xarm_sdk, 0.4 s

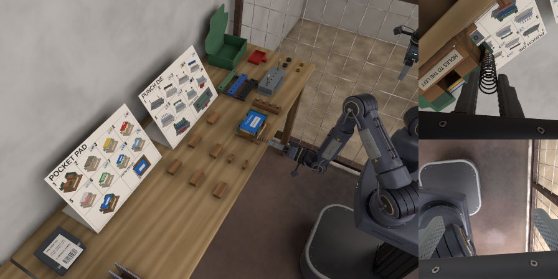R 201 -326 353, 0 0 -100, 0 -100 0, 110. L 570 67 66, 100 0 0, 0 71 70, 22. Base. Camera 342 1005 1196, 32 -55 -77, -86 -50 0
right.set_servo_cartesian([200.8, -326.2, 352.9, -180.0, 0.1, 0.0])
right.set_gripper_position(850)
left.set_servo_cartesian([570.2, 66.6, 66.1, 89.9, 45.3, 89.9])
left.set_gripper_position(169)
base.move(0.0, 0.0, 0.0)

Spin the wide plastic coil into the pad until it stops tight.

left.set_servo_cartesian([570.8, 66.4, 65.6, 89.8, -8.9, 90.0])
left.set_gripper_position(156)
base.move(0.1, 0.1, 0.0)
